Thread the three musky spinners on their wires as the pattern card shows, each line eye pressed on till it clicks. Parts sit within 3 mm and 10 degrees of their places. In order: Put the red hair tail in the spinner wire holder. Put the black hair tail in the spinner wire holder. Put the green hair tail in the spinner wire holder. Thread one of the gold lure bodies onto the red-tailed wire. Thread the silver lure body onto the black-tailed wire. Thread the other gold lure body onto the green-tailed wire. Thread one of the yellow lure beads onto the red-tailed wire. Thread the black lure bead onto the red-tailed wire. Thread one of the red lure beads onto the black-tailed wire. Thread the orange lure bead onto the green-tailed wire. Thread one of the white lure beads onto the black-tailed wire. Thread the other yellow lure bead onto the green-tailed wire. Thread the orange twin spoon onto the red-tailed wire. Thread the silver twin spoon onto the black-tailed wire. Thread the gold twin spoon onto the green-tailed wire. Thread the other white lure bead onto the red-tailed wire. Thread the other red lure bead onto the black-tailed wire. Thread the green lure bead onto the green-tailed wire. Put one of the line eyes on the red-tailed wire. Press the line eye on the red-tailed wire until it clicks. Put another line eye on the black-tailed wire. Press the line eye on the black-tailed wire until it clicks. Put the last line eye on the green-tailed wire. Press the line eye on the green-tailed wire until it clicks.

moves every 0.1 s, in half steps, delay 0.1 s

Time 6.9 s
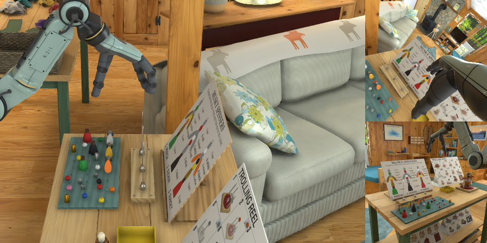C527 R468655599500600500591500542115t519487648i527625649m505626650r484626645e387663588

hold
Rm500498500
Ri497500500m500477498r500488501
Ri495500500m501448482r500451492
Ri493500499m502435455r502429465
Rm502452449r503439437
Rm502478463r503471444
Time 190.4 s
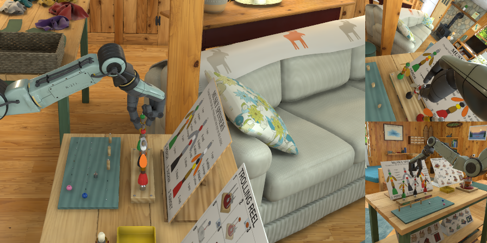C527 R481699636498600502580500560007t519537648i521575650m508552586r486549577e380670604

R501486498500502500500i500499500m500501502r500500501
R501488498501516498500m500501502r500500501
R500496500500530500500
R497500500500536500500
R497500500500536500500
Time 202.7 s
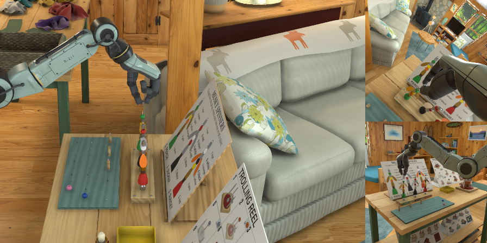C527 R479691660498600503597501525000t520543649i522569651m508552582r486550573e378669620

hold
hold
R499512502
R499522502
R499526502
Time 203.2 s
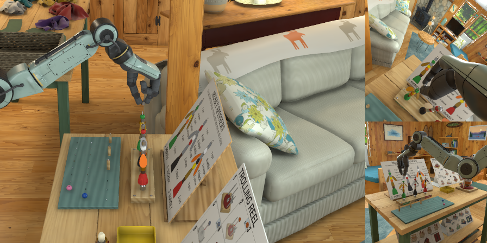C527 R479692660499600503597500525000t520543649i522569651m508552582r486550573e377670620

R500524503t501504499i500497499
R499522502t500501500i500499500
R498518499t500499500i500501500
hold
R500502500t500499500i500501500
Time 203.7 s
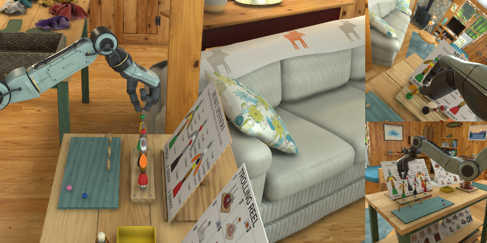C527 R479698661499600503597500525000t520542649i521570651m508552582r486550573e375671620

Rt500499500i500501500
Rt500497500i499503500
R500500500t500496500i499504500
Rt500497500m500500502r500500501
Rt500499500m500500503r500499504
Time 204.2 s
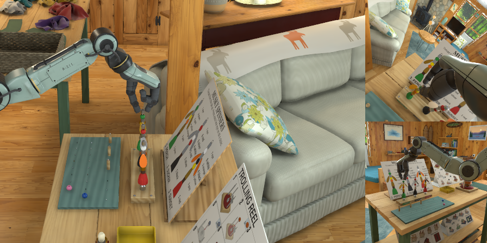C527 R479699661499600503597500525006t519538649i521574651m508552582r486550573e375672620

R500500500500502500500m500499504r500499505
R500498500500512500500m500499504
R498494499500522500500m499500503r500500503
R498494499500524500500i500499499m499501502
R500494500498524499500m500501502
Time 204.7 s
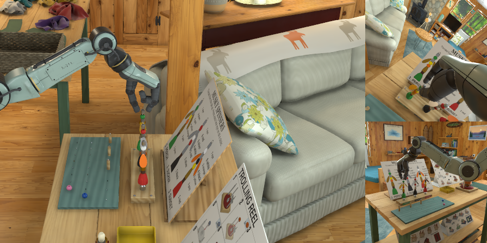C527 R479698660499600503599500514006t519538649i521575651m508552588r486549579e375672621

R501494498498526499500
R501494498500524500500m500500501
R500496500500514500500
hold
hold
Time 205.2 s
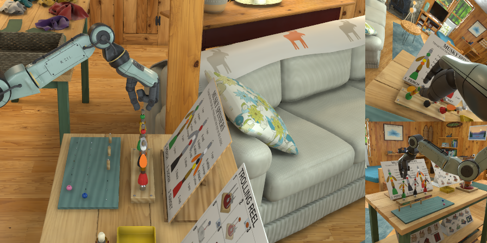C527 R479697660500600503600500496006t519538649i521574650m508552589r486549580e374671624

Rt500503499i500499500
Rt500506500i500496501
Ri500496500
Rt500504500i501495500
Rt500505500i501493500
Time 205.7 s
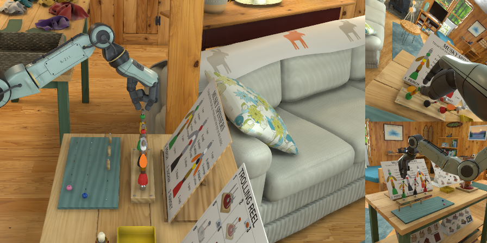C527 R479697660500600503600500496000t519544649i521570650m508552589r486549580e374671624

Rt500505500i501495500
Ri501494500
Rt500502499i500496499
Rt501505498i501493498m500500498r500500498
Ri501493497m500500496r500500496
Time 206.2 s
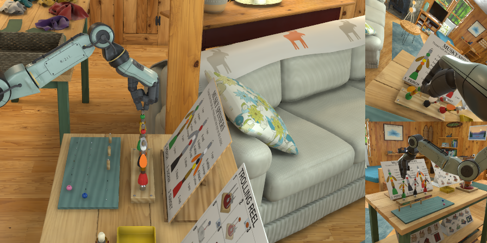C527 R479697660500600503600500496000t519545649i522563651m508552589r486549579e374671624

Ri500497499
R498502499t501506498i500499499m500500496r500500497
Ri500500499m500500496r500500497
Rr500501497
hold
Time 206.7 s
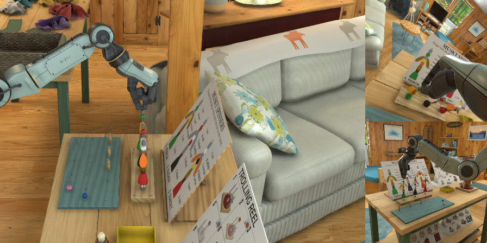C527 R479697660500600503600500496000t519544649i522562650m508552583r486549574e374671624

hold
R503506500i500499499
R503510500t502507498m500500499
R503512500r500500499
R500514500t502508498m500501498
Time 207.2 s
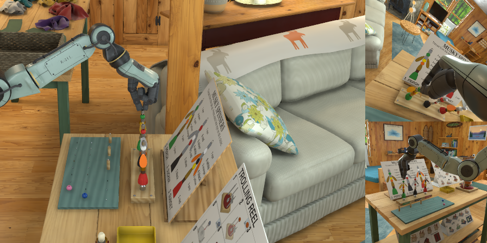C527 R479697660501600503600500496000t519544649i522562650m508552582r486550573e375671624

R500514500
R500516500
R500518500
R500522500
R500528500
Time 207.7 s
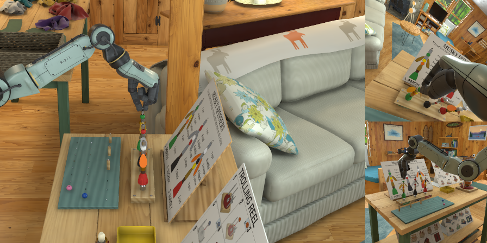C527 R479698660501600504600499496000t519544649i522562650m508553580r486550572e374671624

R500528500
R500530500t501508498i500498499r500500499
R500528500
R500518500
R500506500
R500498500
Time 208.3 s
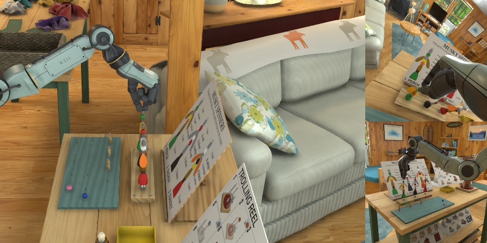C527 R479698660501600504600499496000t519544649i522561650m508553580r486550571e375671624

R500494500
R498492499
Rt501506498
R500496500t500502500i500499500
Rt500499500i500501500
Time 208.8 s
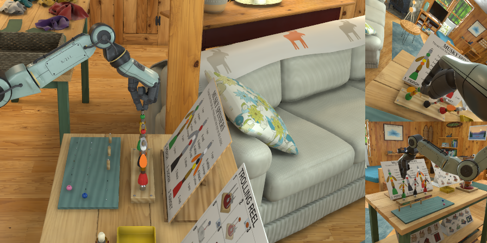C527 R479697660500600503600500496000t519544649i522561650m508553580r486550571e375671624

Rt500499500
Ri500501500
Rt500499500i499502501
R498500499t500497500i499505502
Rt501494499i499511501m500499503r500499503
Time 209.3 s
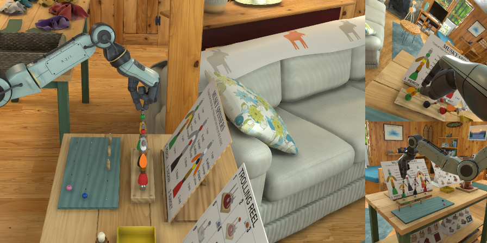C527 R479697660500600503600500496000t518541649i522564651m508553580r486550571e375670624

Rt501492499i498513499m500499506r500499505
Rt501491499i498516500m500500507r500499506
Ri498513500m500500506r500500505
Rt500498500i499505499m500500503r500500504
Rt500501500i500499499m500500502
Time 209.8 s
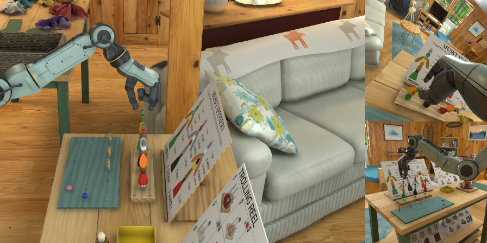C527 R479697660500600503600500496016t519531648i520580651m508553589r486549578e375671624

Rt500503501
hold
Rt500502500
hold
hold
R496486499t500499500i500501500
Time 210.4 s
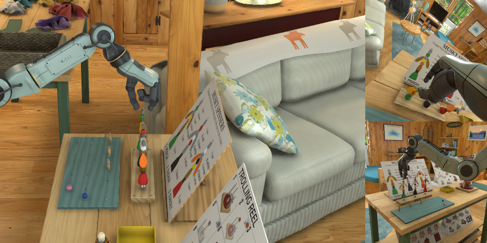C527 R479697660500600503600500496012t519534649i520578650m508553589r486549580e375671624

R490470497t500498500i500502500
R472458490t500495500i499505500
R453452482t500499500i500501500
R439448477t500496500i499504500
R433444474t500499500i500501500
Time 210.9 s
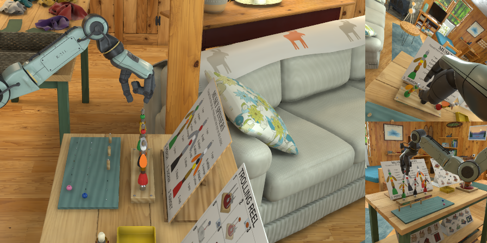C527 R472687658501600503600499496017t519531649i520581650m508553589r486549580e372674623

R435448476t500496500i499505500
R444456477t500499500i500501500
R457468483t500496500i499504500
R472478490t500494500i499506500
R488490496t500491500i499508500
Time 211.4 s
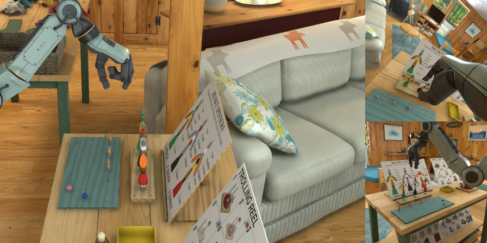C527 R457675652501600504600499496022t519527649i520585650m508553589r486549580e368677622

R497498497
hold
R500500500
hold
hold
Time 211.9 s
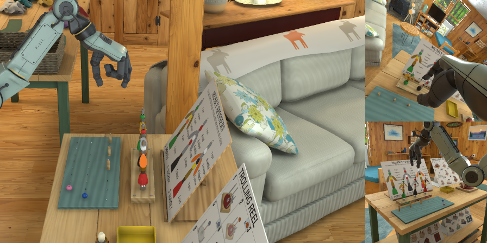C527 R456674651500600503600500496034t519520649i519592650m508553589r486549580e369677622

hold
hold
hold
hold
hold
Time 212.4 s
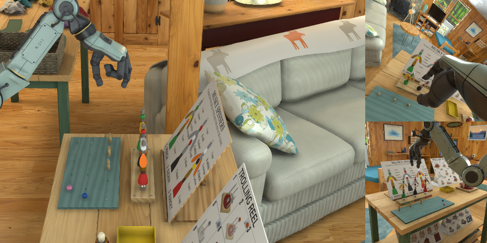C527 R456674651500600503600500496034t519519649i519592650m508553589r486549580e369677622

hold
hold
hold
hold
hold
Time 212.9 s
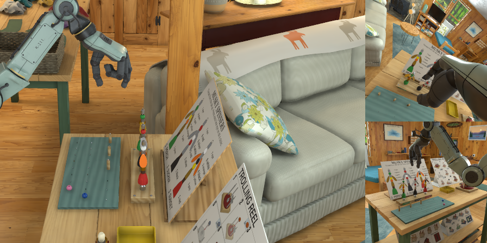C527 R456674651500600503600500496034t519519649i519592650m508553589r486549580e369677622

done
